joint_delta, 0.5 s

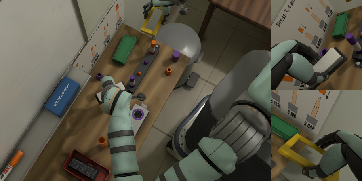R joints 88 43 -106 95 -154 26 -84, 525 -20 60, -11 36 -93, 94 34 2, 54, tips 13 10 104, 18 77 106, 3 76 105. L joints 13 70 -13 124 75 -71 41, 436 309 123, -1 1 -100, -93 36 1, 26, tips 13 -19 104, 18 -57 105, 3 -58 105. Torso joints 225. Base. Camera 136 516 1234, 21 -23 -95, -74 -67 0

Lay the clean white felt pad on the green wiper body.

R499500501500498501500485t500519497i500492500m501489499 L755302298462381181947486t501490497i500507498m500504499 B500500500
